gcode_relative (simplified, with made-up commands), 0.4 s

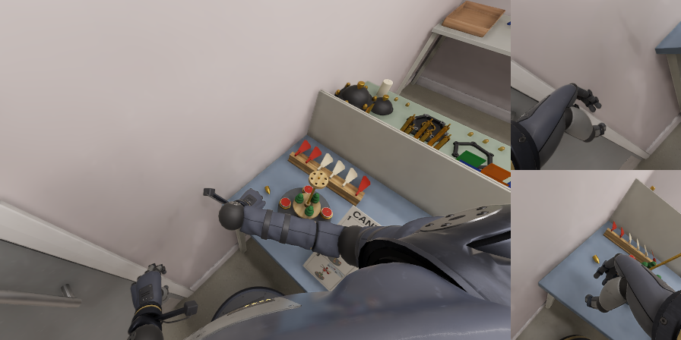R 442 -119 855, 14 6 -99, 54 -84 2, 23, tips 15 21 125, 15 73 126, 6 43 74, -10 40 66, -21 39 59. L 309 200 842, 26 2 -97, -96 -8 -26, 30, tips 15 -24 124, 23 -69 125, 7 -69 125, -10 -40 66, -21 -39 60. Base. Head -21 55. Camera 117 -26 1575, 53 -21 -82, -36 -93 0

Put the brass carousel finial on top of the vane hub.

T1 G91 G1 X25.3 Y-45.1 Z-12.6 A2.4 B-5.5 C-14.6 S19.6
T1 M100 (thumb) -0.1 1.8 0.0
T1 M100 (index) -0.7 -1.1 0.0
